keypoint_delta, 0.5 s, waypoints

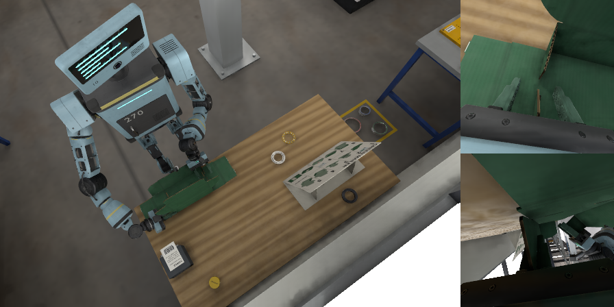R -401 1387 228, 79 35 50, -53 -1 85, 2. L -243 1397 438, 34 78 -53, -85 1 -52, 59. Base. Camera 1435, -7 93 37, 100 7 0

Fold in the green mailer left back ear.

R500500500498501504502501496 L519511459500500501500500501 B500500500
